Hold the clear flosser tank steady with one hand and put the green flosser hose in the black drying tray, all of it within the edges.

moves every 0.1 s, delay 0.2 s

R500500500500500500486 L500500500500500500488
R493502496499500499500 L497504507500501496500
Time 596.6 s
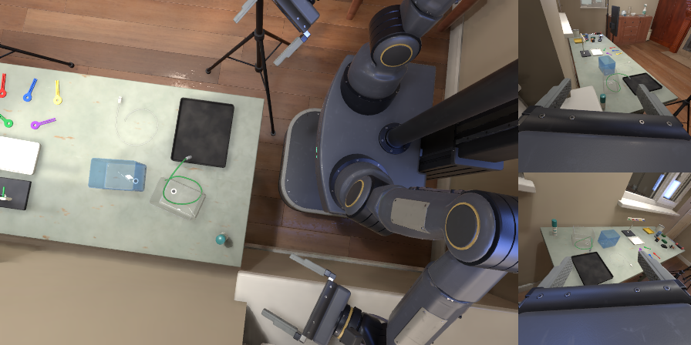C584 R501671338430530435430458557110e610615378 L512673214414524545548506588110e577607244

R483505489497501496471 L493512517499502490475
R471508481495502494500 L486516527497502486500
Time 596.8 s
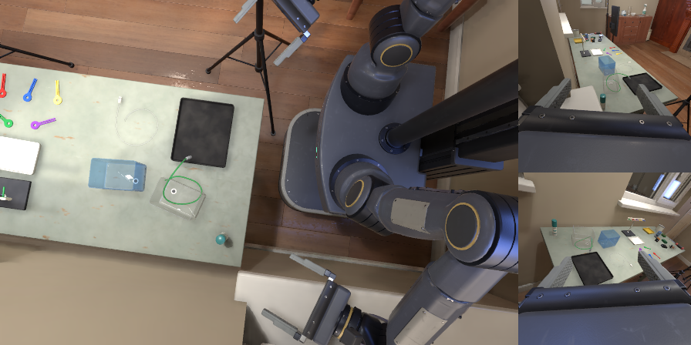C584 R501671338430530435430458558109e610615378 L511673214414524545548506588110e577607244

R464510476494502492480 L481514531497502484477
R460512471495502491500 L474511533496502482500
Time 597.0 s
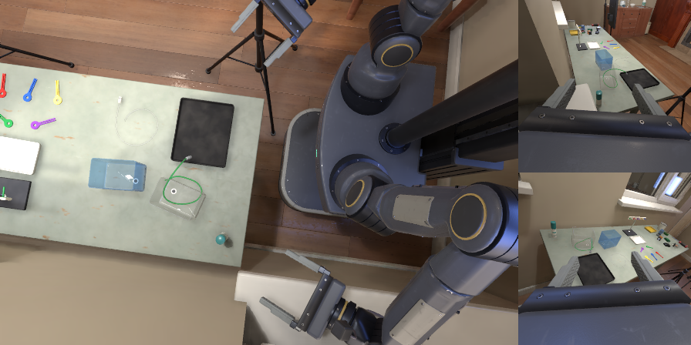C584 R496673335430531435429463559081e605614379 L509676219417532546549503587089e578607247

R461513468495503491485 L467508533495501483488
R464514467496503491500 L462506530495500486500
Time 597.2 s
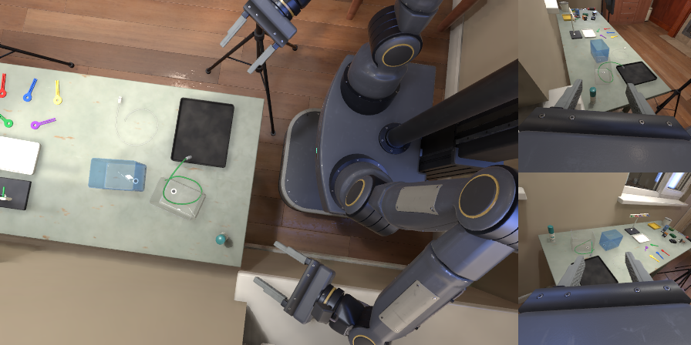C584 R488675330431532435427470562067e594612381 L505679226423543547551498586073e581607251

R465516466497503491485 L458507526495499488487e494499492
R466519464498503492500 L454510522495498491500
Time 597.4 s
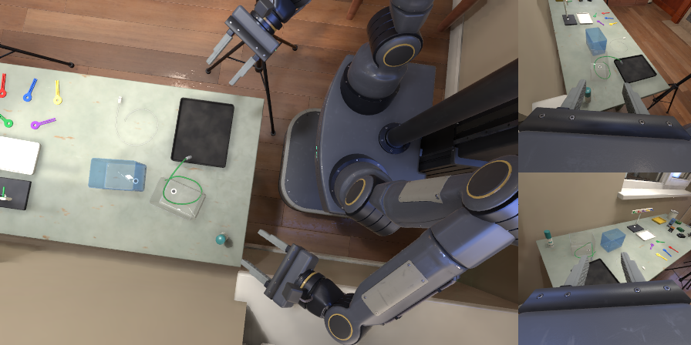C584 R480678323432534435427477564053e582611381 L497681233429554545551496586061e584608254

R469522465498504492485 L454513518496497494488
R473524465499504492500 L455518515497497496500
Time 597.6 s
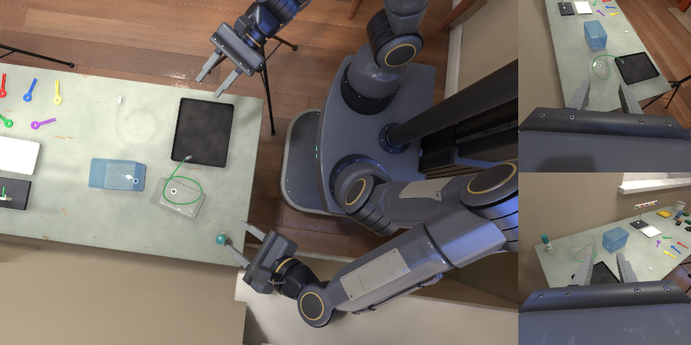C584 R472682315434538436427483566039e571612379 L487683238434562542550495586048e583607252

R475527464500503492500 L454523512497497497500
R477531466500503493500 L456528509497497499500
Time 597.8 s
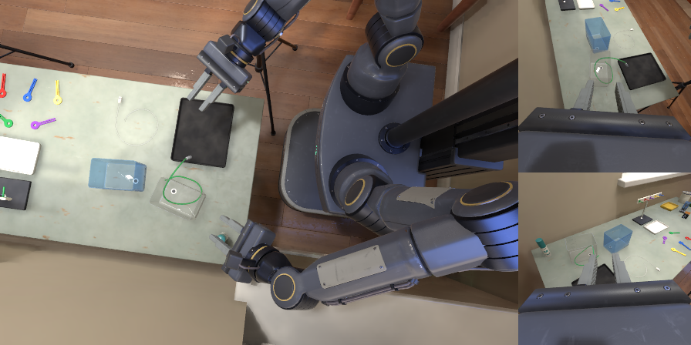C584 R464688306435542437428490568024e555614374 L475687243436567539548495588036e576607241

R480534467500503494500 L458531508498497501500
R484534469500502495500 L462531507499496502500
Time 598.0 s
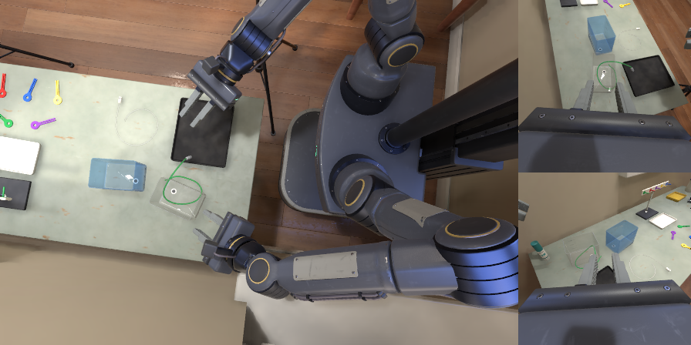C584 R459695298436546438429494570024e546617368 L466693245436568536546496589036e568610228

R486534472501502495500 L465532506499496502500
R489531478501502496500 L470531506499497502500
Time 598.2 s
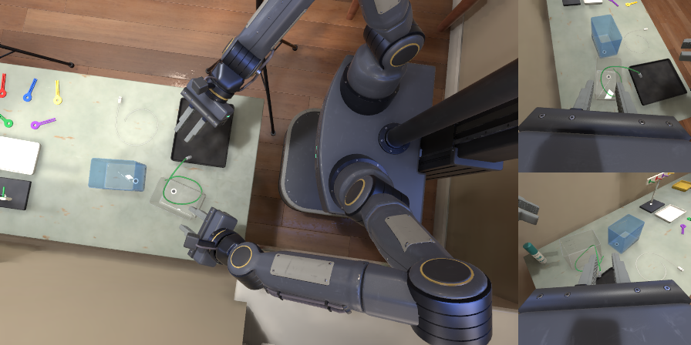C584 R456701293437548439429496571024e542618364 L459698246435568534545497589036e564612222

R493525483501502497500 L477528504
R495521487 L483523503499499501500
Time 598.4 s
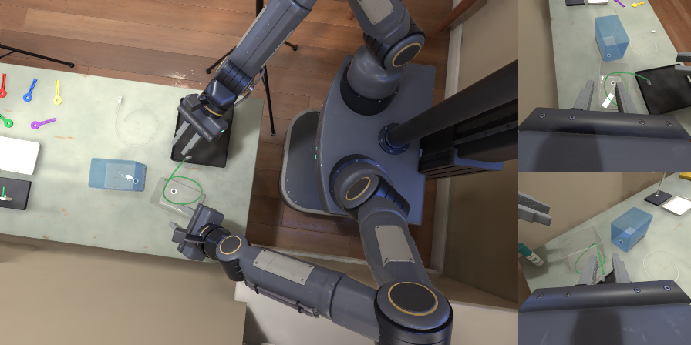C584 R453708287438551440430498571024e535622356 L452705248434567532542498591036e554618213

R496517490500501498500 L487519501499498501500
R498511493 L492512501
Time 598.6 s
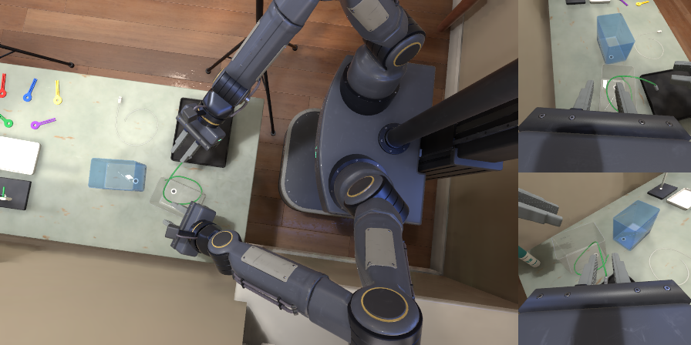C584 R451715283438553442431499572024e530625347 L446712248433567531541499591036e543623210

R500504498 L498505501
hold
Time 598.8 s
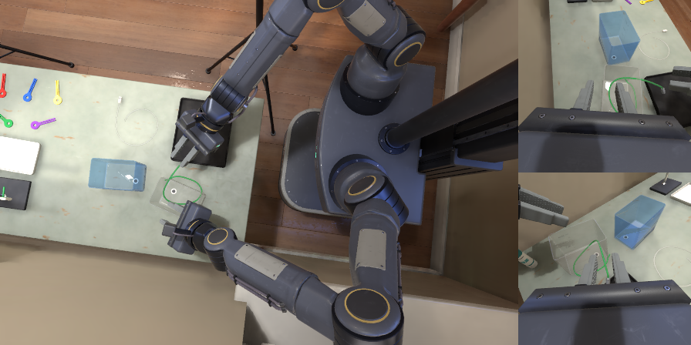C584 R450717281439553442431500573024e529627345 L444715249432567530540500592036e540625209

hold
hold
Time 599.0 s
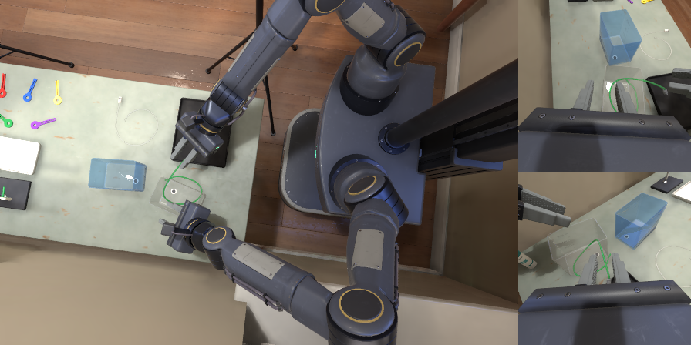C584 R450718281439553442431500573024e528627345 L444715249432567530540500592036e539625209

hold
hold
R502499501
L502498501
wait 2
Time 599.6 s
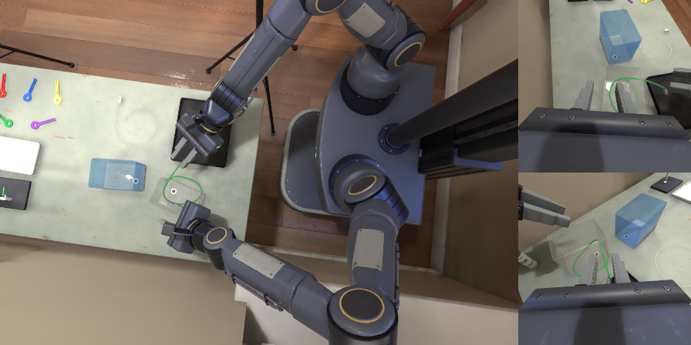C584 R450718281439553442431500573024e529627345 L444715249432567530540500592036e540625209

L500501501
R498503498 L499509501498500496500
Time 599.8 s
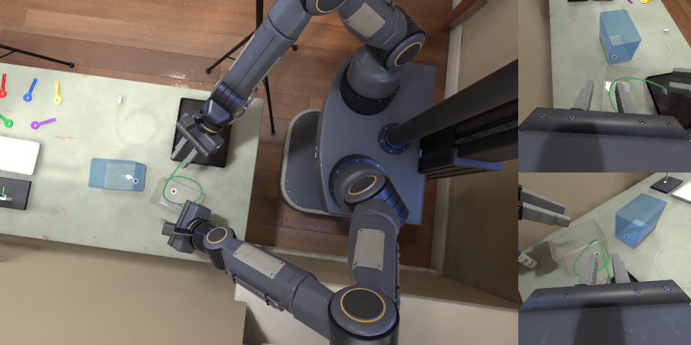C584 R450718281439553442431500573024e529627345 L444715249432567530540500592036e540625209

R496508495 L498518502497501493500
R495511495 L497521503496501493500
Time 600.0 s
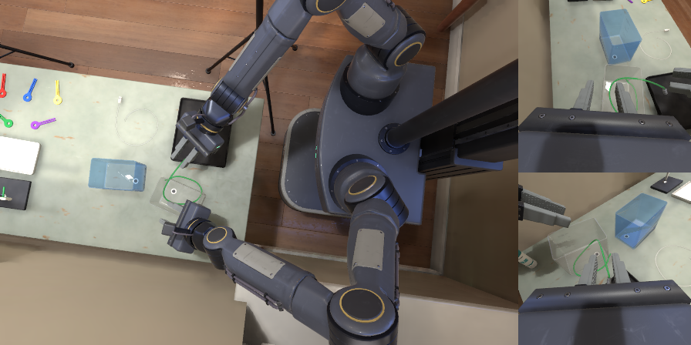C584 R450718281438553442431500573024e529627345 L444716249432567530540500592036e539625209

R495511495 L499522501497500493500
R497509496 L500517501498500496500
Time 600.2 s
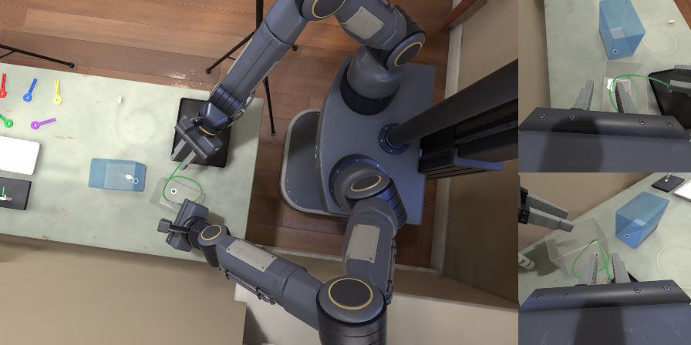C584 R449721280439553442431500573024e526630342 L443722249438573528541500591036e533625215

R498508497 L500514501499500499464
R499507499 L500511501
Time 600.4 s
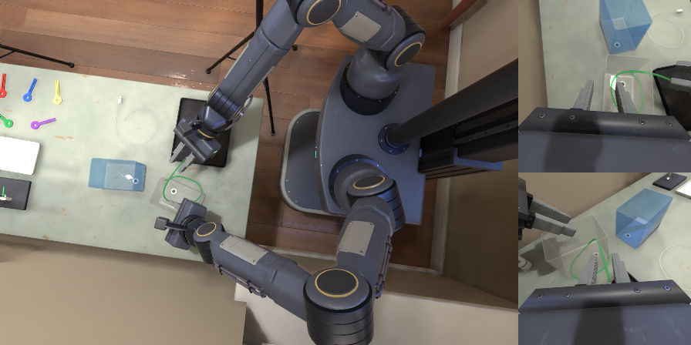C584 R448723279439553442431500573024e526630342 L443725249440575527541499591036e532625216

R499507500 L500509501
R500505500 L501505501
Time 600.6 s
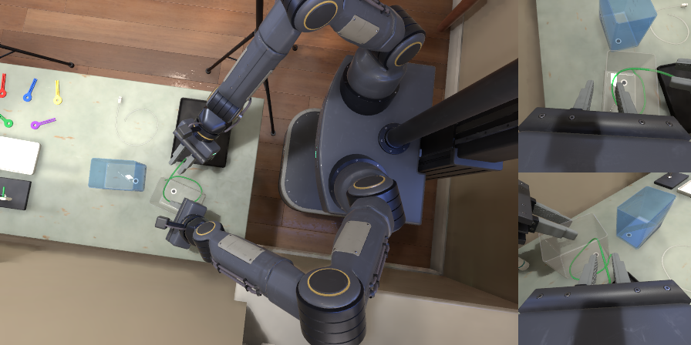C584 R447724278439553442431500573024e525632340 L442728249440575527541500591036e529626216

R500505500
R501504500
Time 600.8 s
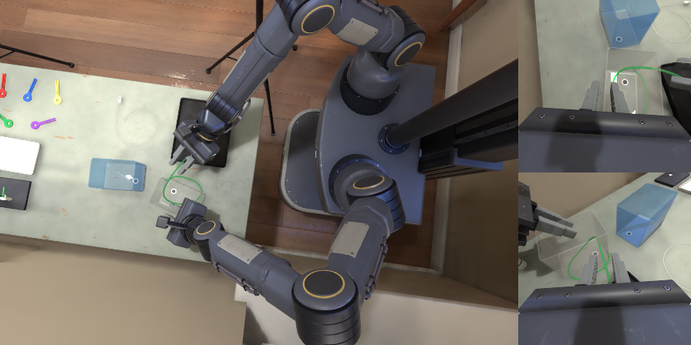C584 R447726278439553442431500573024e523633339 L442730249440575527541500591005e527628215

R501503501
R501501501
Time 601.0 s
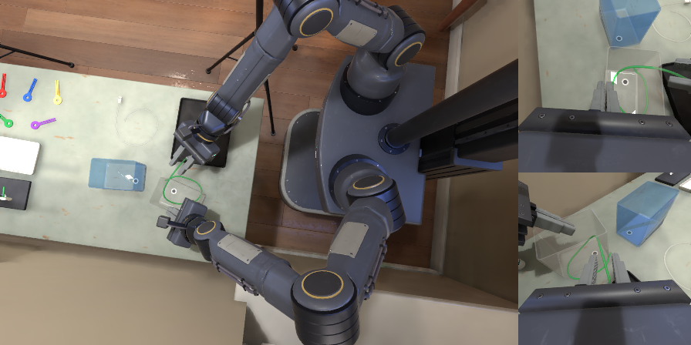C584 R447727278439553442431500573024e523634338 L442730249440575527541500591002e527628215

R501500501
R501499500500500500476
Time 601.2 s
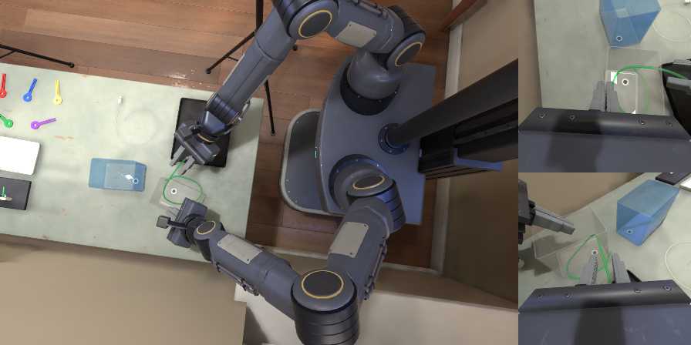C584 R447728278439553442431500573024e523634338 L442730249440575527541500591002e527628215

R501499500
hold
hold
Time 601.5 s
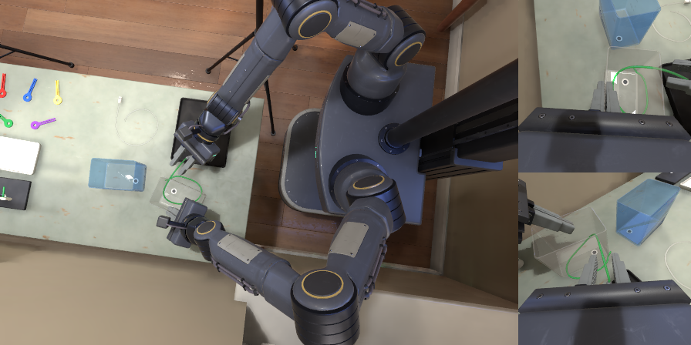C584 R447728278439553442431500573024e523634338 L442730249440575527541500591002e527628215

hold
hold
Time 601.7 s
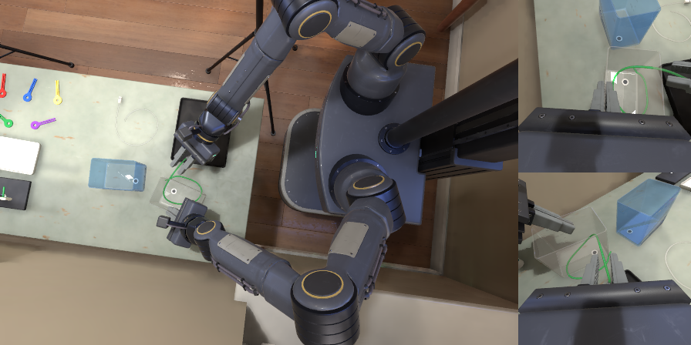C584 R447728278439553442431500573012e523634338 L442730249440575527541500591002e527628215

hold
hold
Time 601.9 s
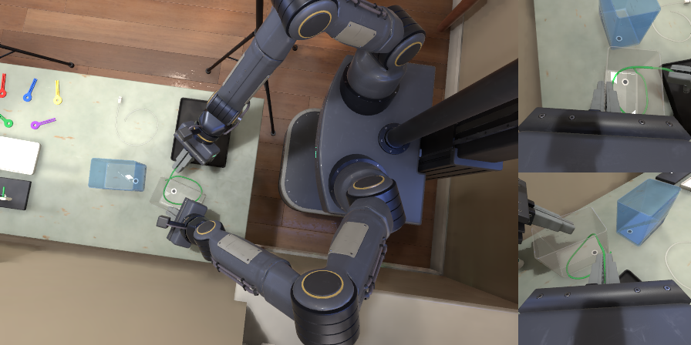C584 R447728278439553442431500573003e523634338 L442730249440575527541500591002e527628215

hold
R500489501 L501500500
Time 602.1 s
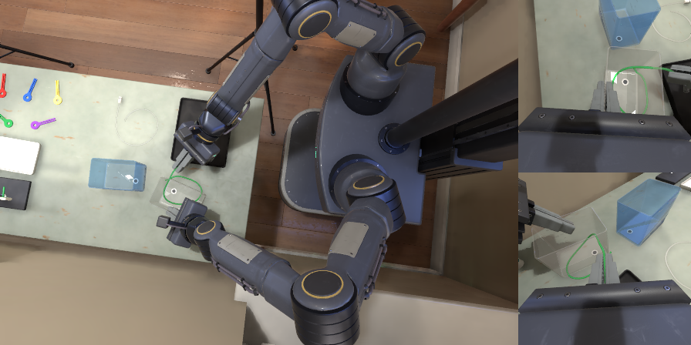C584 R447728278439553442431500573003e523634338 L442730249440575527541500591002e527628215

R499478500
R496470498 L501501500
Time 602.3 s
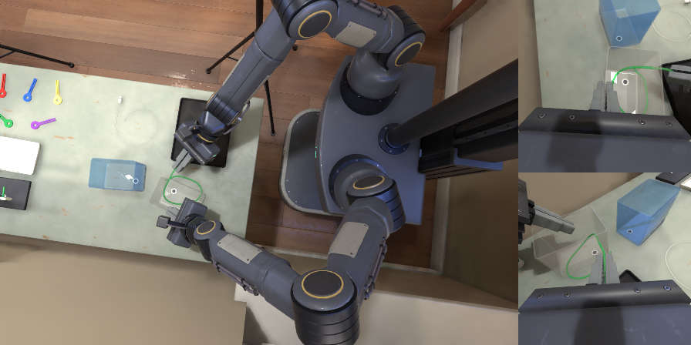C584 R447728278439553442431500573003e523634338 L442730249440575527541500591002e527628215

R492465497
R490462495
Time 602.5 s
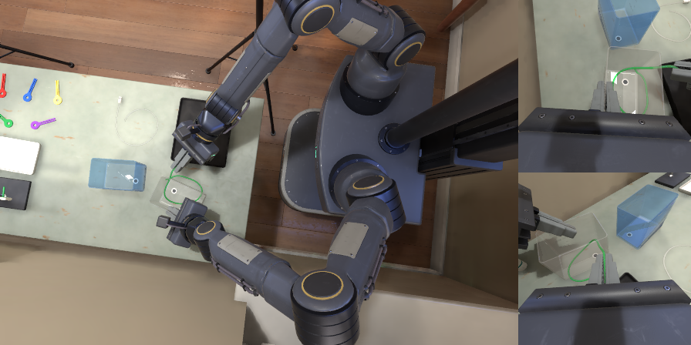C584 R446724277439554442431500573003e524632340 L442730250440575528542500591002e527628214

R490461495
R494462497 L502502501
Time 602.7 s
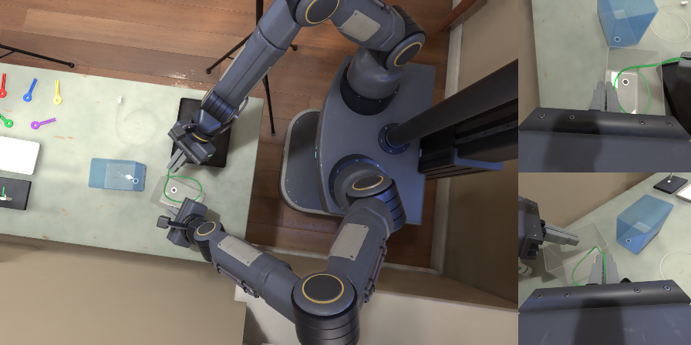C584 R444716276439554442431500573003e525630346 L442730250440575528541499591002e527628214

R497462499
R499462500
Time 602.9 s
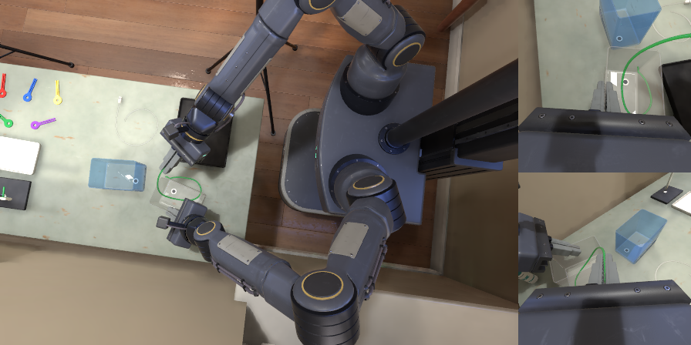C584 R442710275439554442431500573003e526629348 L442730249440575527541500591002e527628215

R500461500
R501461500e503499519
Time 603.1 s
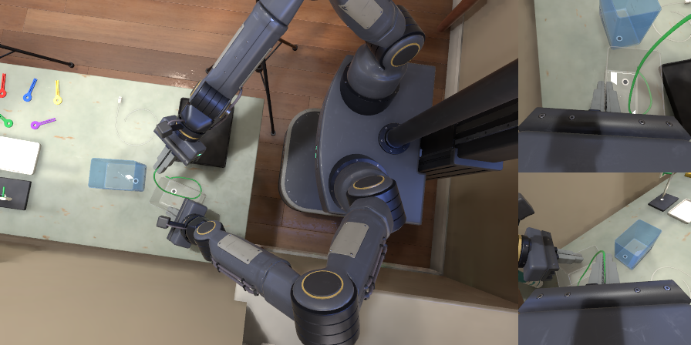C584 R441700275439554442431500573003e526629357 L442730249440575527541500591002e527628215

R501461501
R501459501
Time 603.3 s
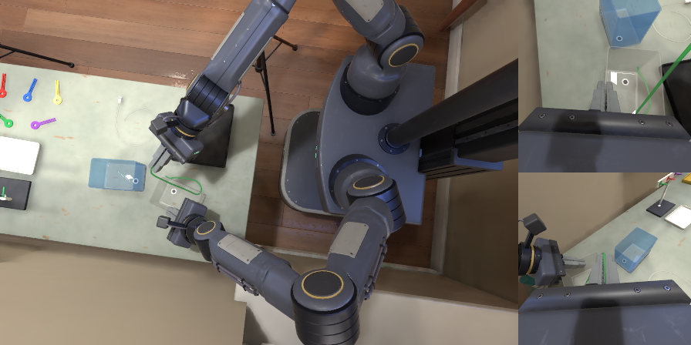C584 R441694275439554442431500573003e526629360 L442730249440575527541500591002e527628215

R500461501
R500460500
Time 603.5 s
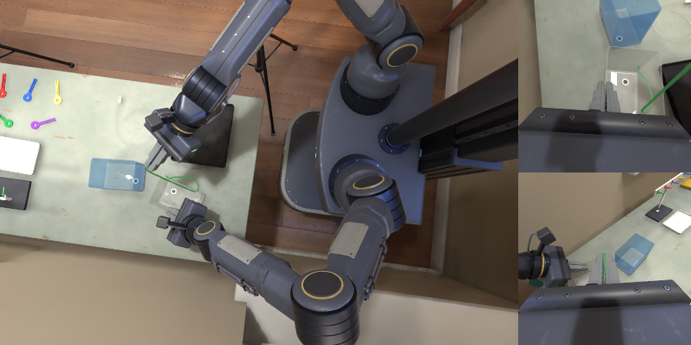C584 R441686274439554442431500573003e527629363 L442730249440575527541500591002e527628215

R501461501
R501462501
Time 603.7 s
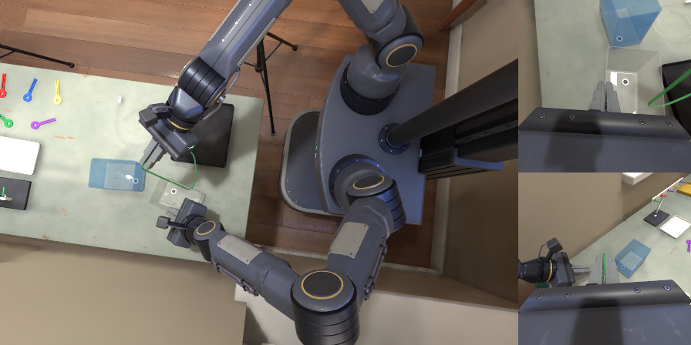C584 R441678275439554442431500573003e528628365 L442730249440575527540500591002e527628215

R502464502
R507476510500501500500
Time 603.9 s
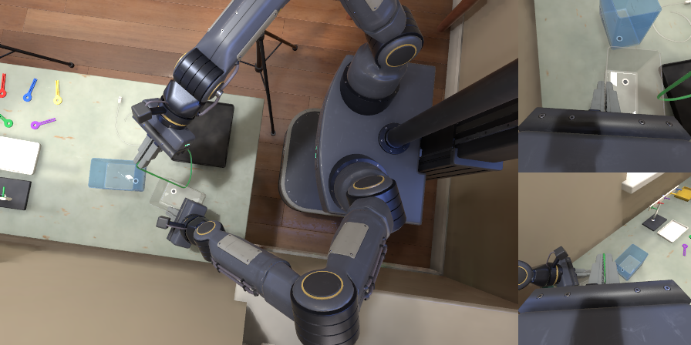C584 R441671274439554442431500573003e529628367 L442730249440575527540500591002e527628215

R513484520500502500500
R521495531500504500500
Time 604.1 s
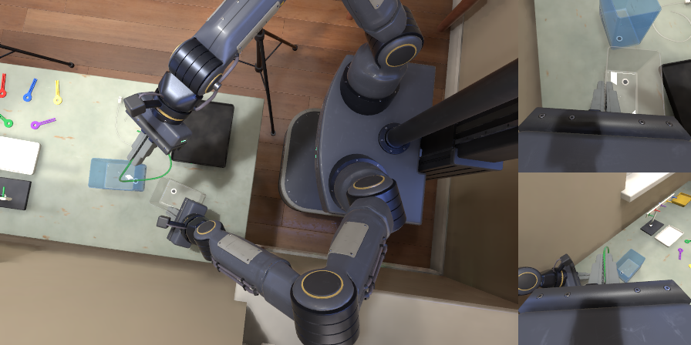C584 R441663275439553442431500573003e530627367 L442730249440575527541500591002e527628215

R525504537500505500500e536483521
R526512540500505500500e538484519
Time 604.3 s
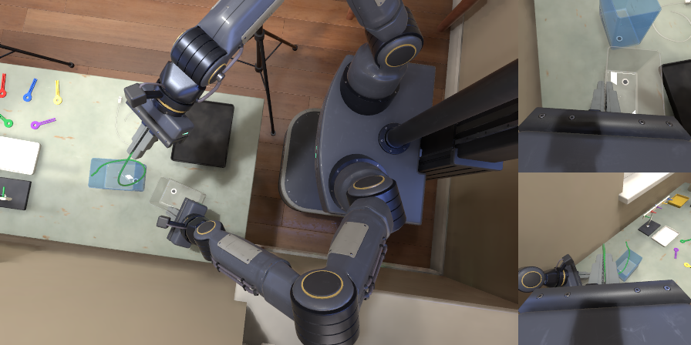C584 R444659279438553443433500574003e534625370 L442730249440575527541500591002e527628215

R526517540500506500500e537486517
R524522537501506500500e534488512
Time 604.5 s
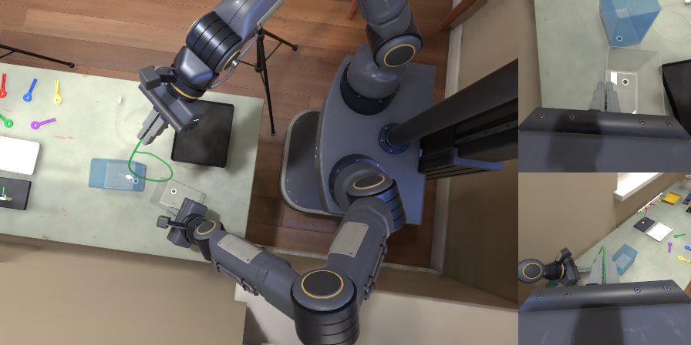C584 R449660286435553445435500576003e541621375 L442730249440575527541500591002e527628215

R523525536501506499500
R521527533500506499500
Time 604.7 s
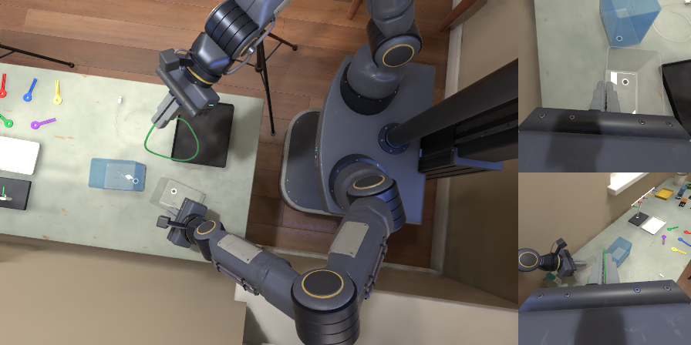C584 R456664297432553449440500580003e554617379 L442730249440575527541500591002e527628215

R519529530500506500500
R516528524500505500500
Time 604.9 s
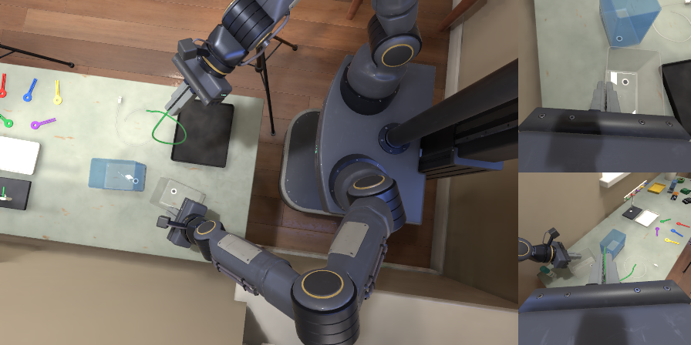C584 R459668302431553451442500582003e557616380 L442730249440575527541500591002e527628215

R514526519500504500500
R510521514501503500500
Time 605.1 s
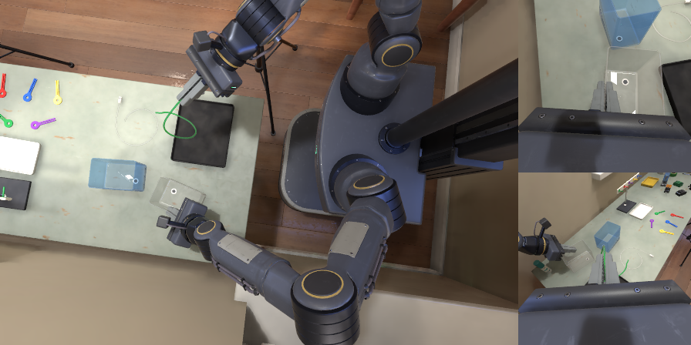C584 R464676310428553455447500585003e564613379 L442730249440575527541500591002e527628215

R508517510501502500500
R506514509500502499500
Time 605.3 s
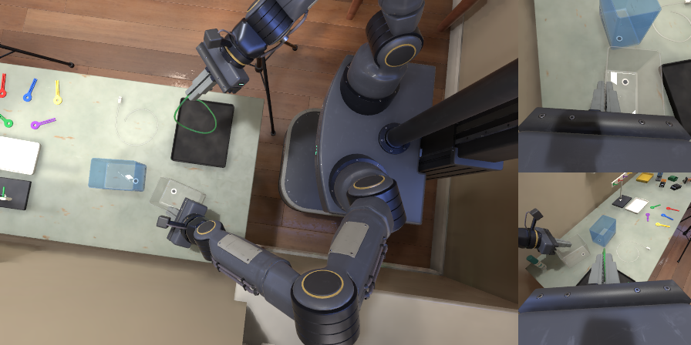C584 R466681313427553456449500586003e566612377 L442730249440575527541500591002e527628215

R505511508
R503507506500501500500
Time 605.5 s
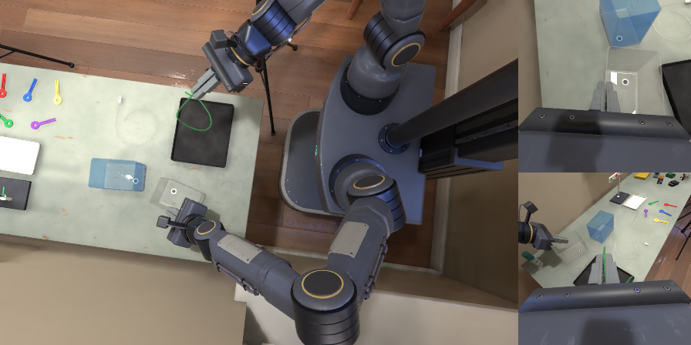C584 R468684315427553457450500586003e568610372 L442730249440575527541500591002e527628215

hold
hold
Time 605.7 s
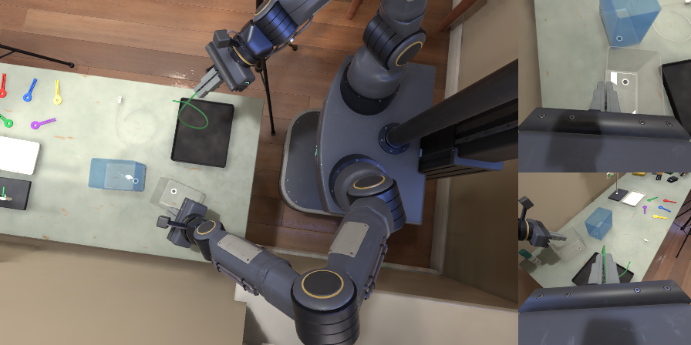C584 R468687317427554458451501587003e568610370 L442730249440575527541500591002e527628215

hold
hold
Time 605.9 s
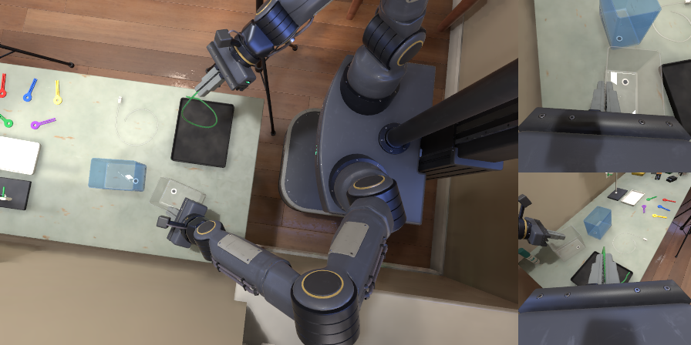C584 R469688317427553458451500587003e569609369 L442730249440575527541500591002e527628215

hold
hold
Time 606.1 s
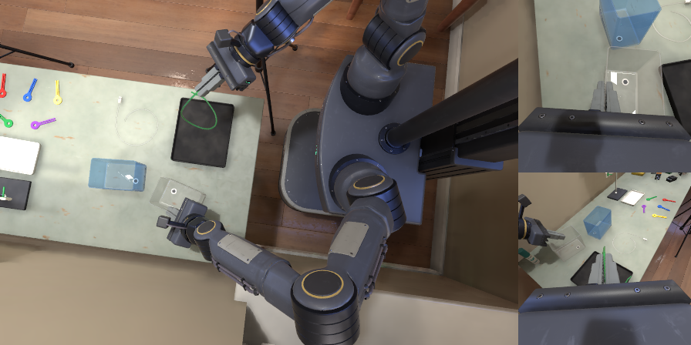C584 R469688318427553458451500587003e569609369 L442730249440575527541500591002e527628215

hold
hold
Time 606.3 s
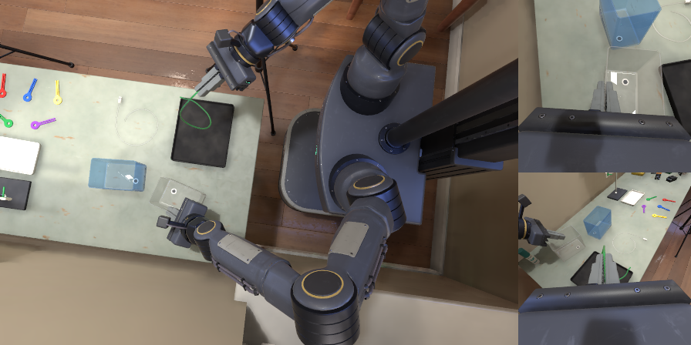C584 R469688318427553458451500587003e569609369 L442730249440575527541500591002e527628215

hold
hold
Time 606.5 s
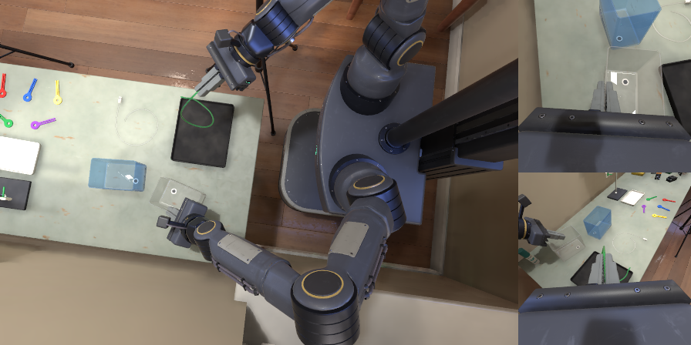C584 R469688318427553458451500587003e569609369 L442730249440575527541500591002e527628215

hold
hold
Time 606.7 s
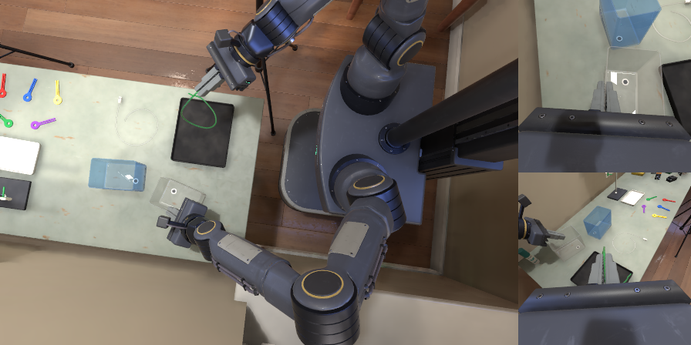C584 R469688318427553458451500587003e569609369 L442730249440575527541500591002e527628215

hold
hold
